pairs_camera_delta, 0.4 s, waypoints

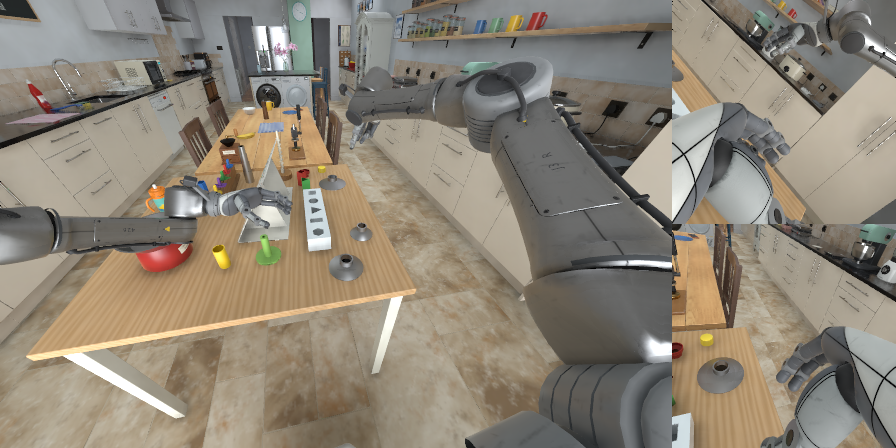R 73 -299 813, -33 62 71, 47 -55 69, 59, tips 12 13 134, 25 88 136, 7 88 135, -11 44 72. L -157 -28 590, 85 48 -20, -47 55 -69, 72, tips 11 -7 134, 25 -95 136, 7 -94 135, -11 -95 131. Base. Head -17 38. Camera 1357, 0 -78 -62

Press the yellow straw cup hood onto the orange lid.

R: position x=+0 y=+0 z=+0 rotation rx=+0.0 ry=+0.0 rz=+0.0 grip=-1 thumb thumb_x=+0 thumb_y=-1 thumb_z=+0 index index_x=+0 index_y=+1 index_z=+0 middle middle_x=+0 middle_y=+1 middle_z=+0 ring ring_x=+0 ring_y=+0 ring_z=+0 | L: position x=+0 y=+0 z=+0 rotation rx=+0.0 ry=+0.1 rz=+0.0 thumb thumb_x=+0 thumb_y=+1 thumb_z=+0 index index_x=+0 index_y=+0 index_z=+0 middle middle_x=+0 middle_y=+0 middle_z=+0 ring ring_x=+0 ring_y=+0 ring_z=+0 | base forward=+9 left=-78 turn_left=+3.9 | head pan=+0.1 tilt=+0.1
